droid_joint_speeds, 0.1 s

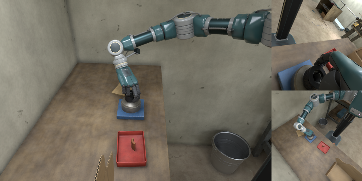R joints 78 44 -95 57 125 -88 -116, 550 -258 949, 0 1 -100, -54 84 1, 62, tips 15 8 124, 24 85 126, 7 86 126, -10 40 66, -21 39 60. Torso joints 794. Base. Camera 521 442 1486, 1 -81 -59, -100 -2 1

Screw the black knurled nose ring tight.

[0.11, -0.50, -0.24, -0.35, -0.56, -0.76, -1.60, 0.35, 0.000, 0.000, 0.000, 0.000, 0.000, 0.000, 0.000, 0.000, 0.000, 0.000, 0.000, 0.000, 0.000, 0.000, 0.000, -0.004, 0.000, 0.000, 0.00]
